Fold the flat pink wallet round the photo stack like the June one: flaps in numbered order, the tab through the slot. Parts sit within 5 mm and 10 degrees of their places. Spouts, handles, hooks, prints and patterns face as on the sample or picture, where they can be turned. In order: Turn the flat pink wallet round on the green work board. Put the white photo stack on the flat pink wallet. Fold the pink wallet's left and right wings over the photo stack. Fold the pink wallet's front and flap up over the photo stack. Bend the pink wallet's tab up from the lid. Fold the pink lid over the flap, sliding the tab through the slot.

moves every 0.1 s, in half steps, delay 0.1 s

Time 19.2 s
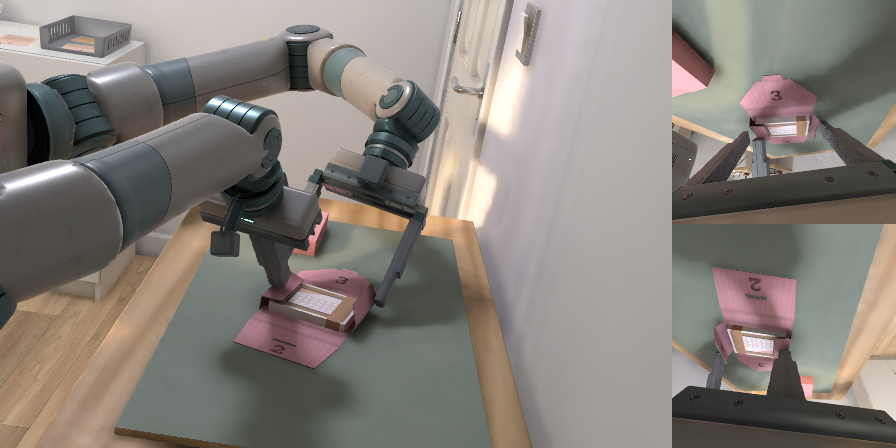C522 R498612472521582554407500537000e441562363 L513613474469570436593508464128e495565592

L494524500494500485500
L496516499
L496506499497502495497
hold
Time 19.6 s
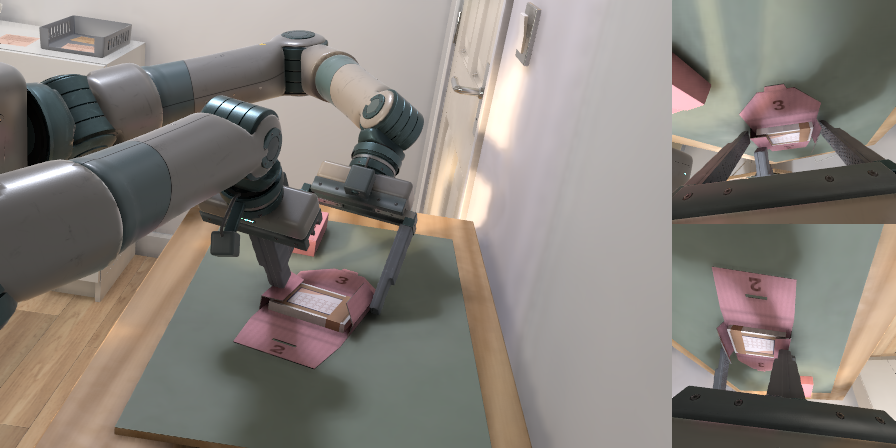C522 R498612473521582554407500537000e441562363 L512617474474571434593500464126e493568595

L498500499500500500497
hold
L498500499501500498497
hold
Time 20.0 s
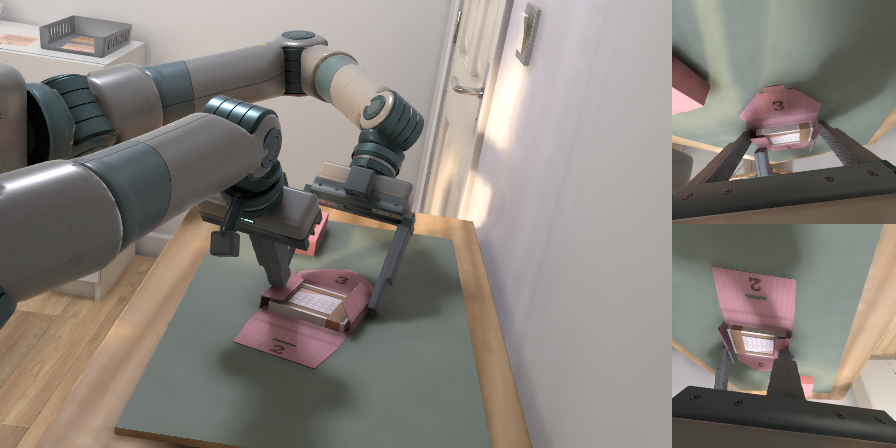C522 R498612472521582554407500537000e441562363 L512617474474570434593500464120e493568595

L498500499501500498497
hold
R497500497498498499500 L498500499500500500497
R491492484490488499500
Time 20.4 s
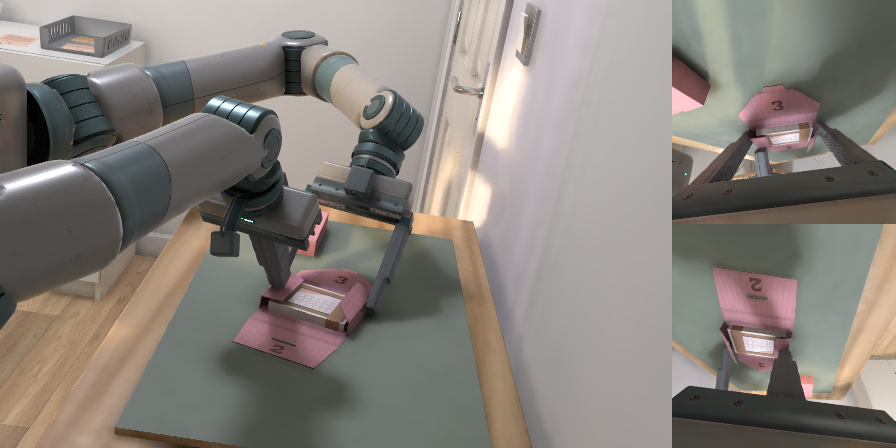C522 R498612472521582554407500537000e441562363 L512617474474571434593500464117e493568595

R486484466480476496500
R484480446472460491500
R486482434466446489500
R487490426460434487500
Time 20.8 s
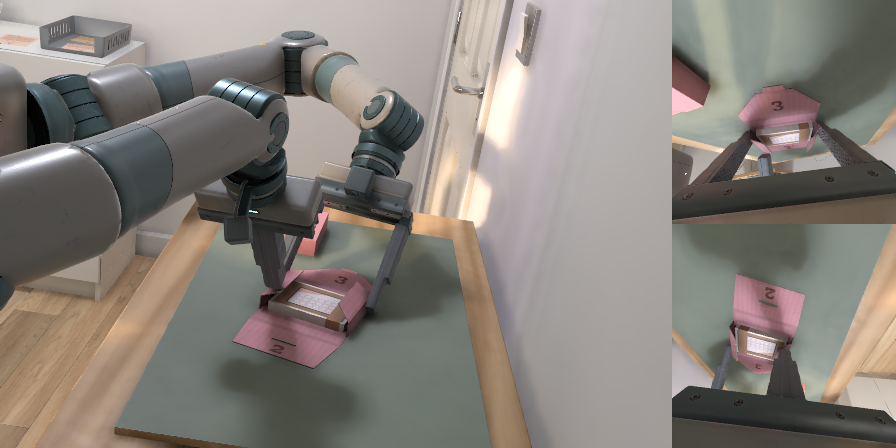C522 R497610466516587547402507521000e441559363 L512617474474570434593500464117e493568595

R487496424460426487500
R489500425460422487500
R492504428464420488500
R494508430465418491500
